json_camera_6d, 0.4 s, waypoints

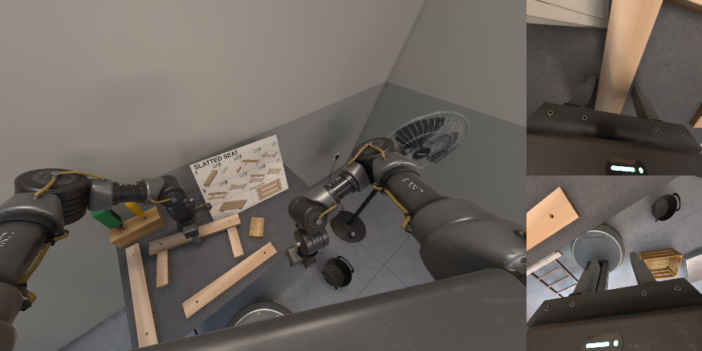R 133 313 642, 0 67 74, 94 -26 24, 54. L -288 246 760, 0 67 74, 35 70 -62, 64. Base. Camera 769, 0 -67 -75
{"right": {"position": [0.133, 0.313, 0.642], "rotation": [-0.352, -0.694, 0.628, 0.936, -0.261, 0.236], "gripper": 0.054}, "left": {"position": [-0.288, 0.246, 0.760], "rotation": [0.935, -0.264, 0.237, 0.355, 0.696, -0.624], "gripper": 0.064}, "base": [0.000, 0.000, 0.000]}

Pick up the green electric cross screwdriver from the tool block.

{"right": {"position": [0.133, 0.313, 0.642], "rotation": [-0.352, -0.694, 0.628, 0.936, -0.261, 0.236], "gripper": 0.054}, "left": {"position": [-0.334, 0.194, 0.703], "rotation": [0.918, -0.294, 0.266, 0.397, 0.683, -0.614], "gripper": 0.064}, "base": [0.000, 0.000, 0.000]}
